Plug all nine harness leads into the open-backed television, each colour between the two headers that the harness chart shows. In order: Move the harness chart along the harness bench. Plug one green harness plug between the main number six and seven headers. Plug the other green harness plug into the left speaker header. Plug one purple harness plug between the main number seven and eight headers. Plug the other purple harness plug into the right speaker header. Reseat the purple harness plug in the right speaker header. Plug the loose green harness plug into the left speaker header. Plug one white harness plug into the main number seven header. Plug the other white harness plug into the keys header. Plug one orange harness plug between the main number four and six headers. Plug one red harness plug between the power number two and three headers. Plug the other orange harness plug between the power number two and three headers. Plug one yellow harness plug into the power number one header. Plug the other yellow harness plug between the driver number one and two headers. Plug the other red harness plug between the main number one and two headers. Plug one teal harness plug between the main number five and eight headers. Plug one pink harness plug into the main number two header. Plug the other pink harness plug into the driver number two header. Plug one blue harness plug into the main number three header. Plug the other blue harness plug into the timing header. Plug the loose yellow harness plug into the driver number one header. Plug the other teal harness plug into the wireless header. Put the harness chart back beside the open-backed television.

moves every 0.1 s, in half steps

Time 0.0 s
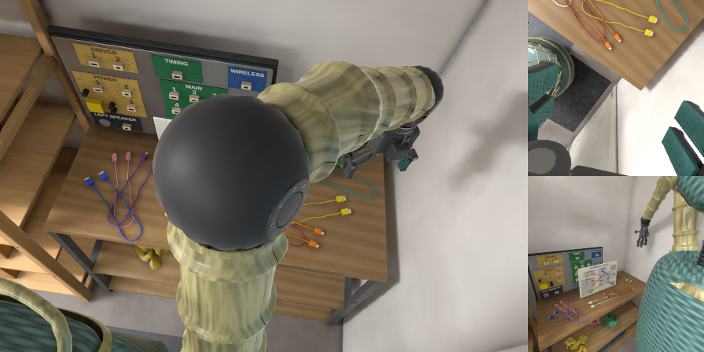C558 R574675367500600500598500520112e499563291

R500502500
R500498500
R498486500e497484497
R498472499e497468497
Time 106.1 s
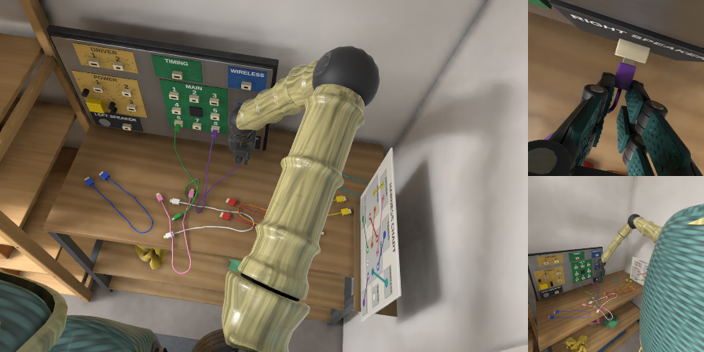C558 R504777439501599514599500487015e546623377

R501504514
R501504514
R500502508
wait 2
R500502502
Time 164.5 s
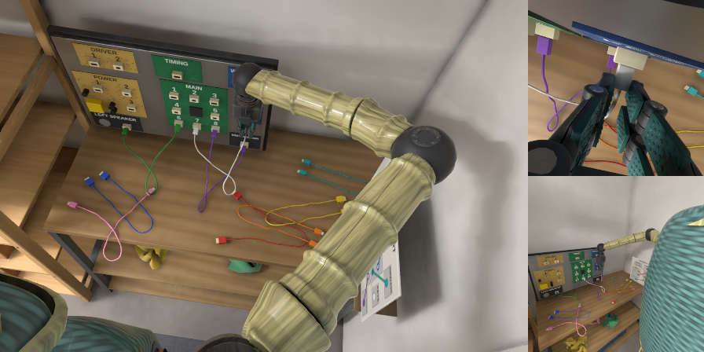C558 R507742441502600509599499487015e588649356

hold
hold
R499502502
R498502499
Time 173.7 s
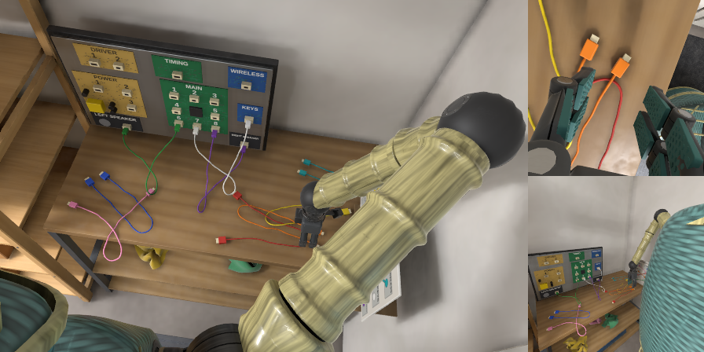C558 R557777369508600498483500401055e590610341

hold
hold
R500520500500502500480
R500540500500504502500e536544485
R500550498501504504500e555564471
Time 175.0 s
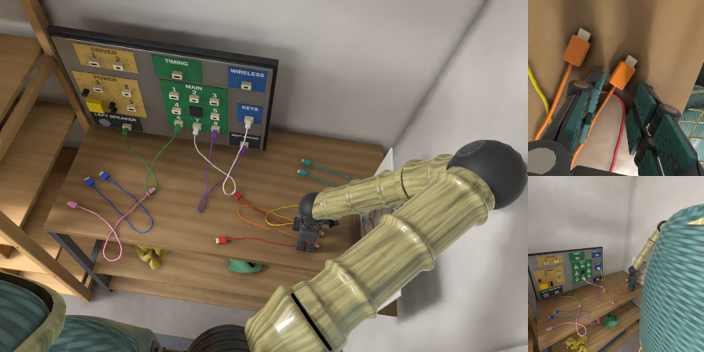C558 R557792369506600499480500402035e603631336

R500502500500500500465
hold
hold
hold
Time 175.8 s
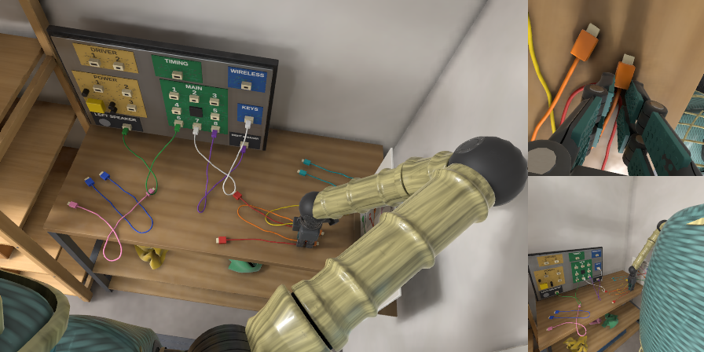C558 R556790370504600500494500400015e602629336

R466466520497436507500
R457458525499438504500
R443442530499438504500e438428533
R435430536499440502500e435422528
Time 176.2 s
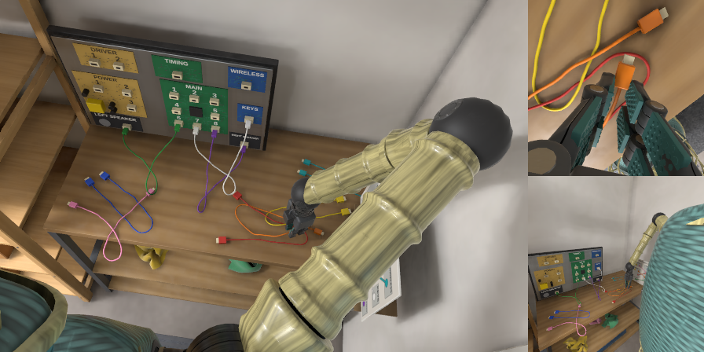C558 R546779376500600500540500409015e590616345

R427424540500442500500e435422522
R427426540500444498500e446432513
R441440530498454500500
R458456520498466500500
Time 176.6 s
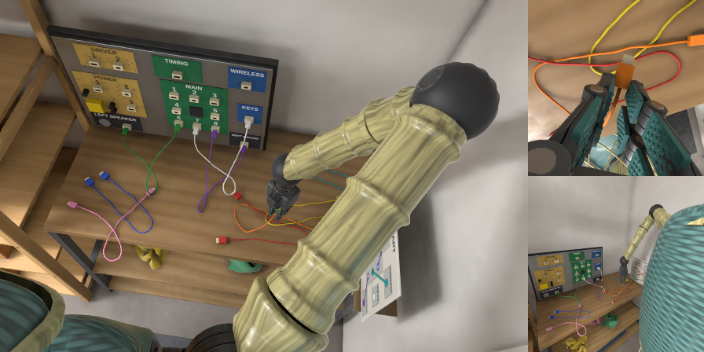C558 R533766383501600500569499428015e578603348

R480480511500482502500
R493496504
R498502500500500500500
hold
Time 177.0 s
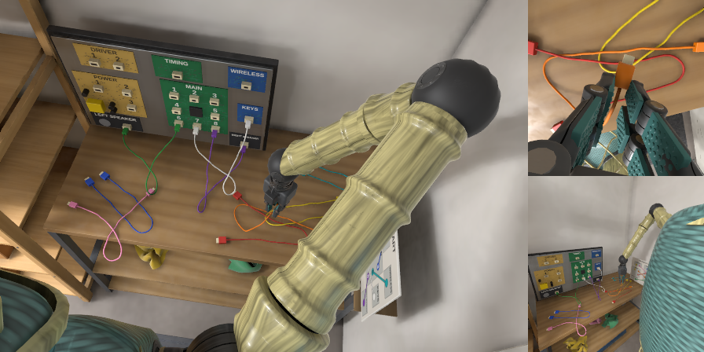C558 R530763384500600500575500434015e577601348

R496500499
R474496502500496500500
R448488504502492500500e471486515
R413478506502488500500e449478527
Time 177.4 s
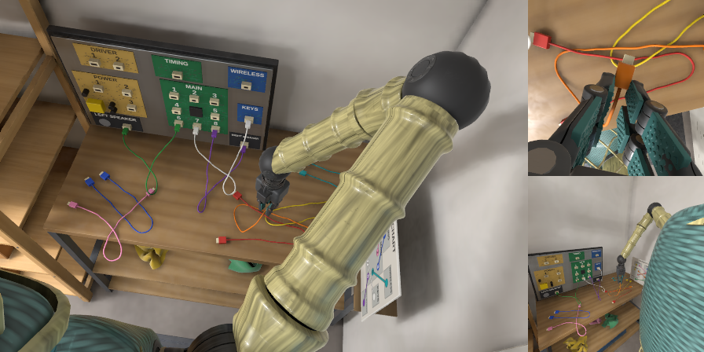C558 R523761385501600501577500437015e573600351

R388472506502482500500e432474535
R376468507502480500500e422472535
R376470507502482501500e421474531
R379470508502482501500e421476529
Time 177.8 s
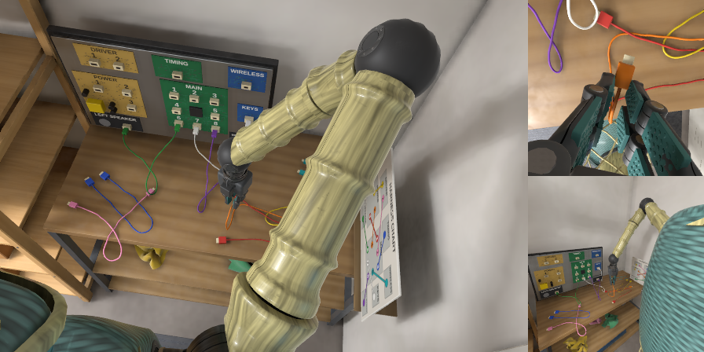C558 R500755386501600502585500447015e556595359

R381470510502480501500e422478527
R382470516502480500500e426484524
R387470525504480499500e431488521
R399472541502482501500e445496517
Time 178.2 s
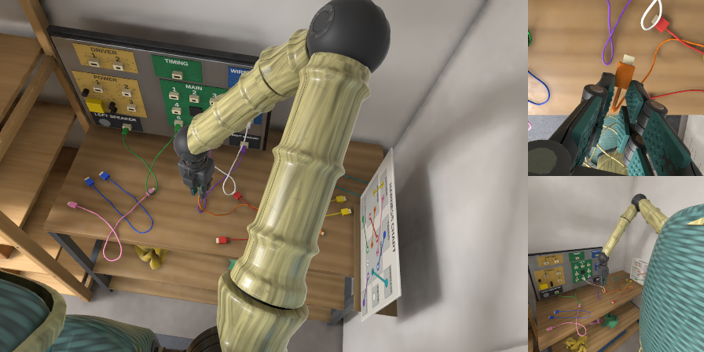C558 R472747391502600505592500462015e538592365

R411476556502482501500e457504516
R423480576502482500500e468518520
R431480590504480499500e476522520
R438482601504480499500e479530524
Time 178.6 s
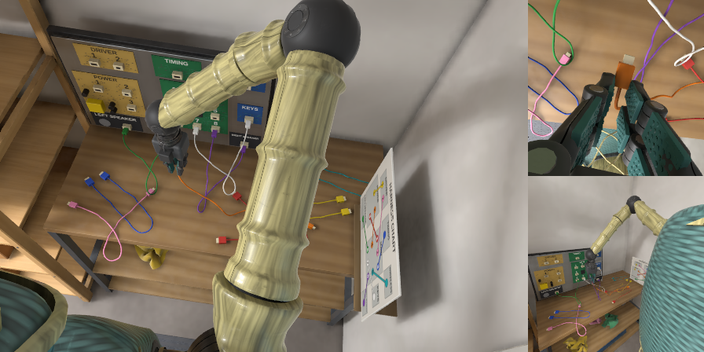C558 R457742406502600506596500473015e529596370

R445482608504482501500
R456486609504484501500
R467494604502486500500e481538523
R486504596502492500500e491542523
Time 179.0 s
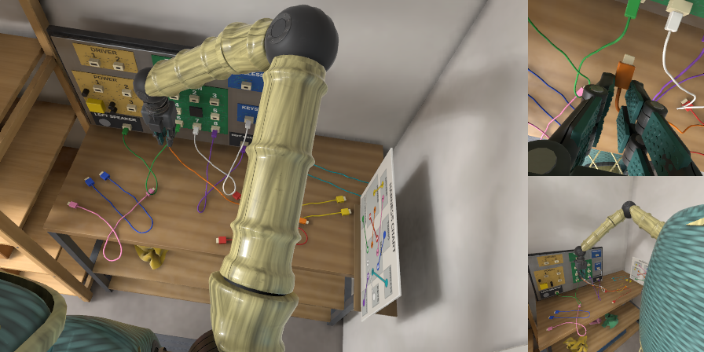C558 R447739428502600507599499485015e523604376

R502512588e496540519
R507522566e495534515
R508528543e495528512
R505520519e497512505
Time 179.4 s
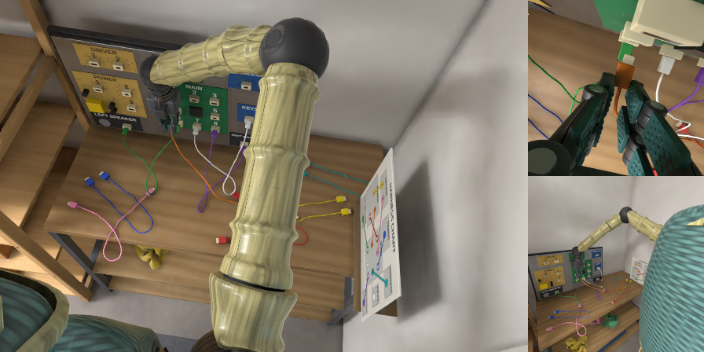C558 R448743443501600508599500487015e522613380

R501508506
hold
hold
hold
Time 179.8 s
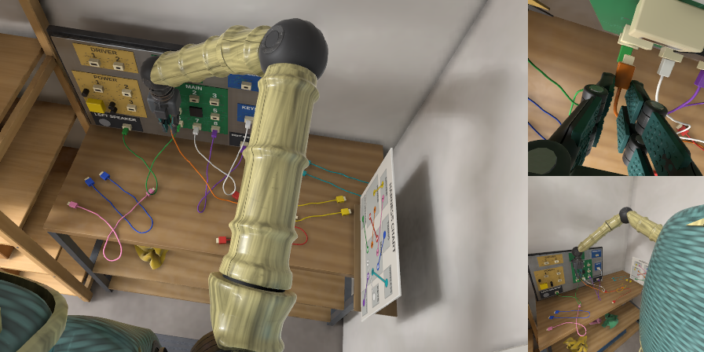C558 R448744444501600508599500486015e522614381

hold
hold
R502496501502500500500
R505494505
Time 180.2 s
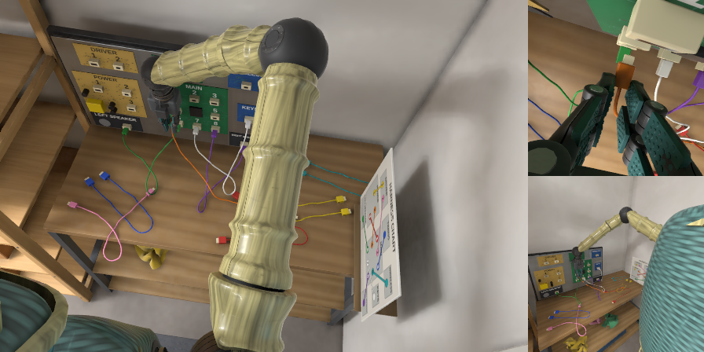C558 R448744444501600509599500486015e522613381

R504496507
R502502508
R500506508
R499508506
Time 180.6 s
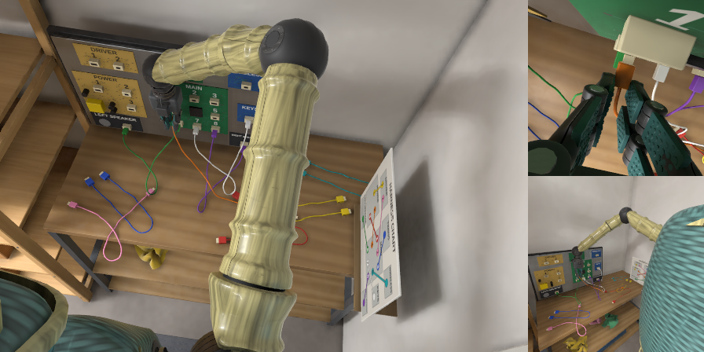C558 R449743446502600509599500486015e522614381

R500504502
R502502501
R499502502
R497502503
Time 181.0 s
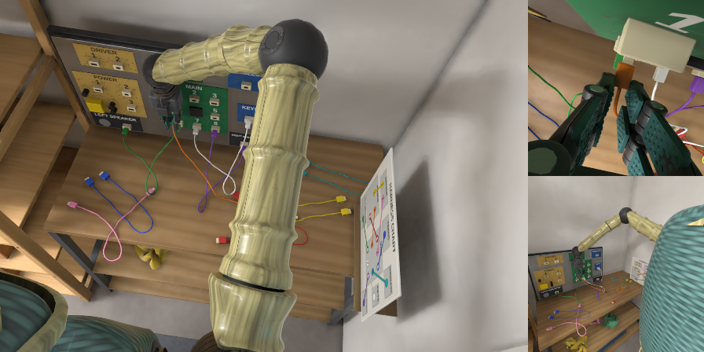C558 R449744446502600509599500486015e522614381

R497502505
R499502506502498500500
R500500510
R501500514
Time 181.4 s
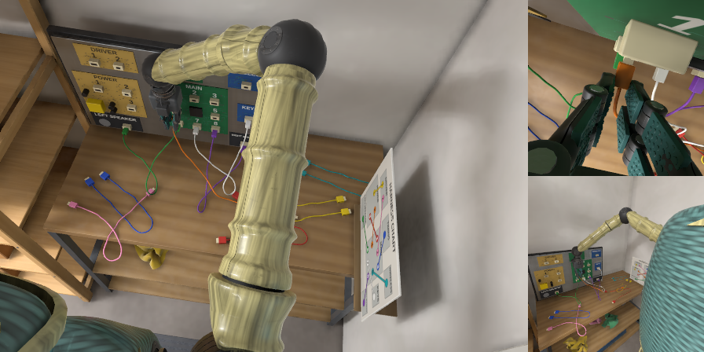C558 R449743446502600508599499487015e521614381

R502502516504500501500
R502504518
R503504520
R503502520
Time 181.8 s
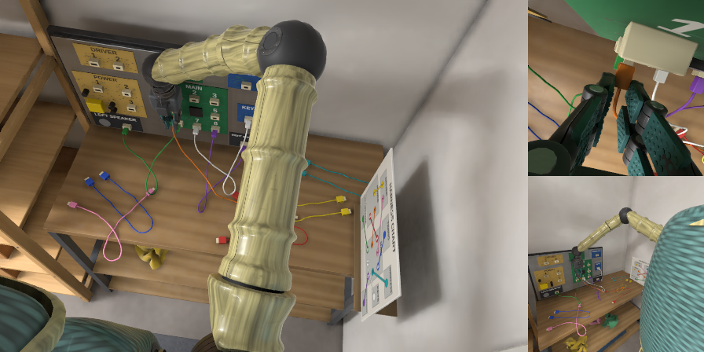C558 R449744447502600508599500486015e521615381

hold
hold
R502502508
R499502496e505488495
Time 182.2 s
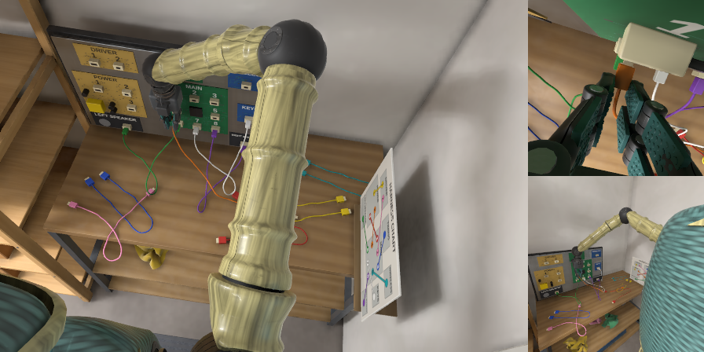C558 R449744447501600509599500487015e521615381

R500502490
R499500488
R498500492
R497500497
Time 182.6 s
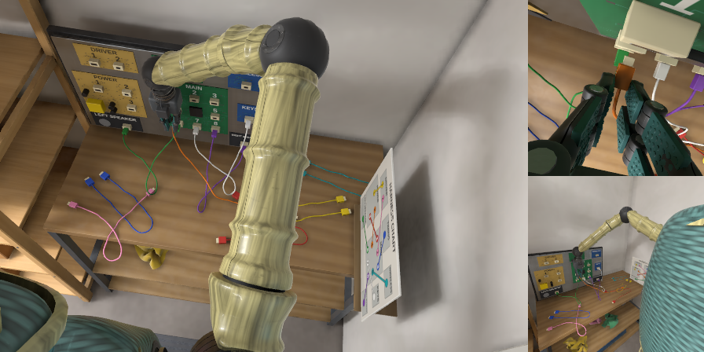C558 R449744445502599511599500487015e522613380

hold
hold
R498502500506500499500
R496502501510500498500
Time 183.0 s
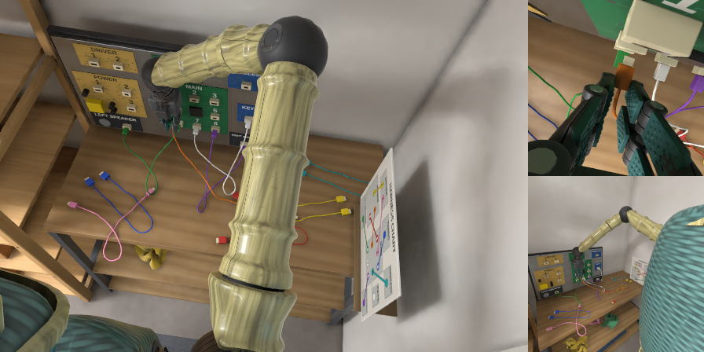C558 R448744445502599513599500487015e521612380

R497502503508500498500
R499504506
R502506508
R501506506
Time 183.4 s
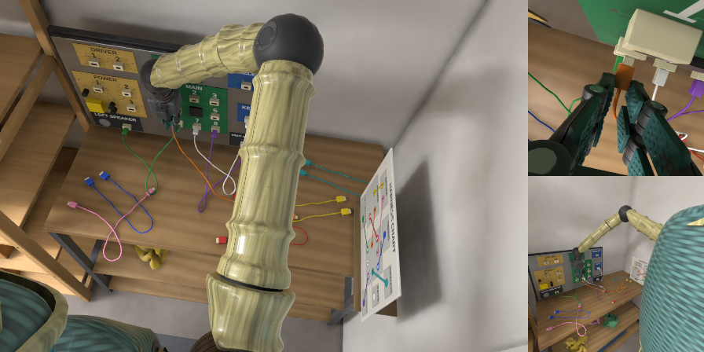C558 R448744446502599515599500487015e519611380

R501502504
R502502501
R499502502
R497502503
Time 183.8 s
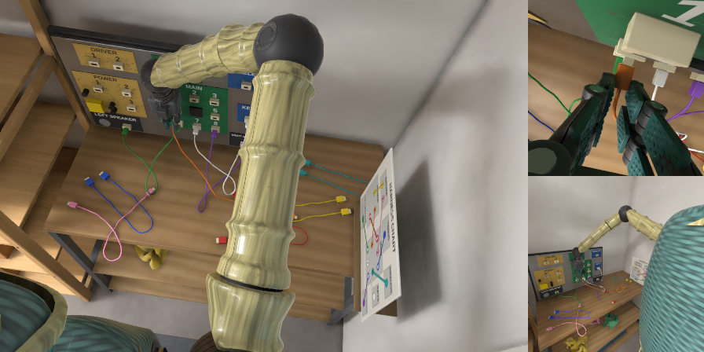C558 R448744447503599515599499487015e519612380

R497502505
R501502506
R502502510502500501500
R503500512
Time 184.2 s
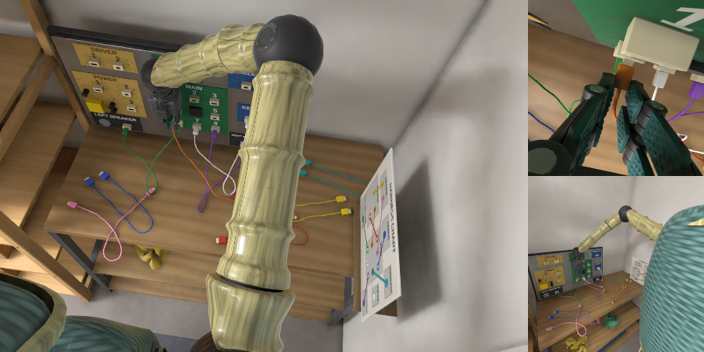C558 R448744447502599515599500487015e519612380

R501502514
R501504514
R501504514504500499500
hold
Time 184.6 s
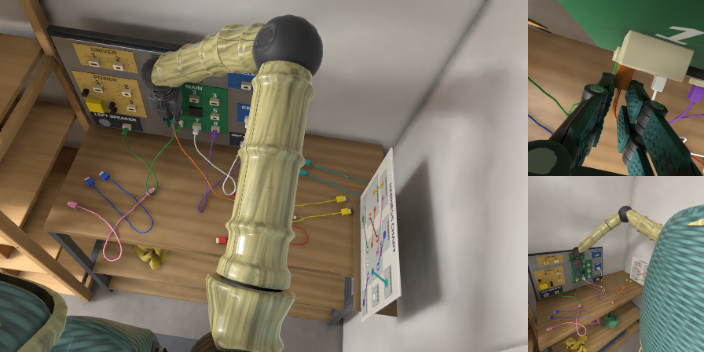C558 R449744448502599516599500487015e519612380

R500502508
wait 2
R500502502
R500502498
hold
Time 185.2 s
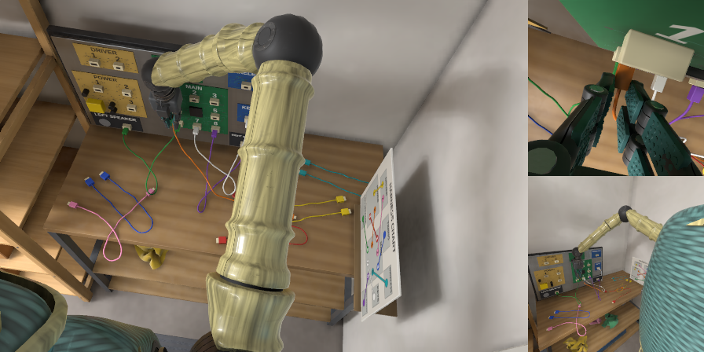C558 R449744448502599516599500487015e519611380

hold
hold
R500502500500500500512
hold
hold
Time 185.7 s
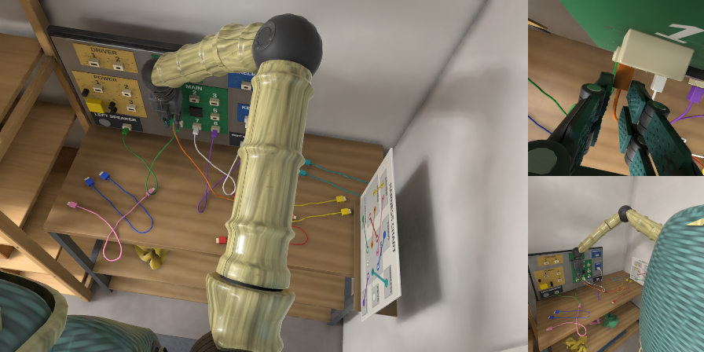C558 R449744448502599516599500487026e519612380

hold
R498500499e506498499
R498492492e509492496
R498484482e508478490
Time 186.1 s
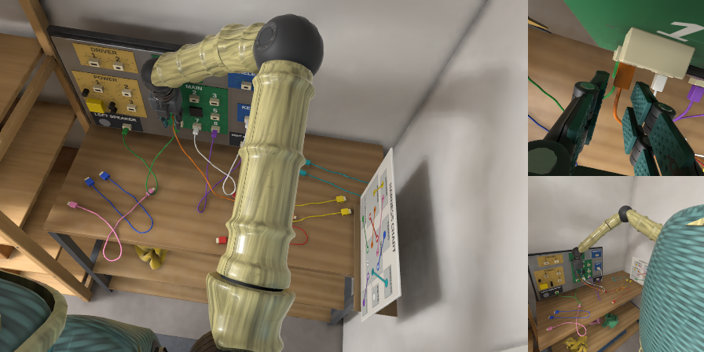C558 R449744448502599516599500487027e520611380

R495476468e507468486
R492474450e508460482
R490480424500498498500e505452476
R495494402498492499504e506452474
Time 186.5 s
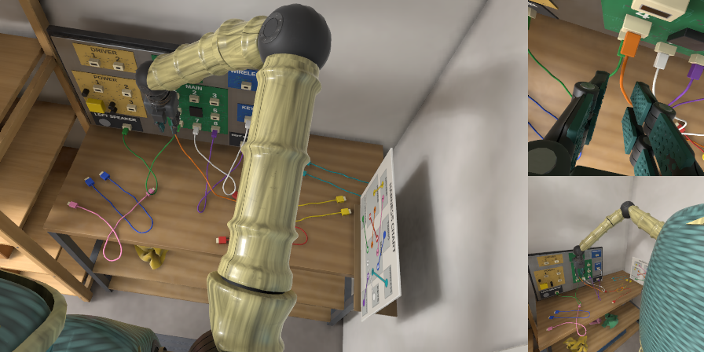C558 R448739440502599517599500487027e521604377

R516514402495474497500e525468478
R539530413495456495506e548490485
R558544423492440494500e567508488
R567548427490432494504e576518490
